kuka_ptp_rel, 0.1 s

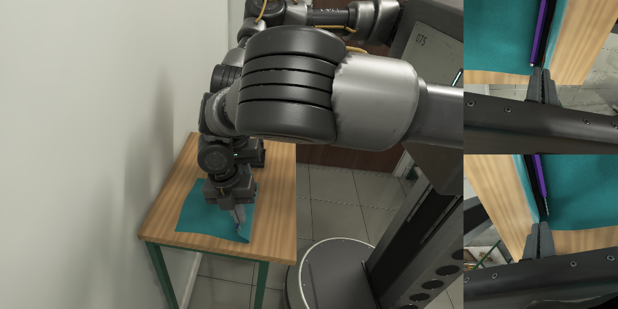R joints 94 0 -113 82 -67 22 91, 474 -17 60, -26 4 -97, 95 -15 -26, 2. L joints 102 5 -130 89 -56 27 73, 491 115 57, -25 4 -97, -96 15 25, 2. Torso joints 701. Base. Camera 489 521 589, 4 -77 -63, -100 -5 0

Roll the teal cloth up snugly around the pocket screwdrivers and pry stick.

R: PTP_REL {A1 -0.88, A2 -0.93, A3 -1.43, A4 -4.29, A5 0.00, A6 3.51, A7 -3.56}
R: GRIP(3.6)
L: PTP_REL {A1 -1.35, A2 -1.76, A3 -1.66, A4 -5.05, A5 -0.47, A6 4.25, A7 -3.01}
L: GRIP(3.0)
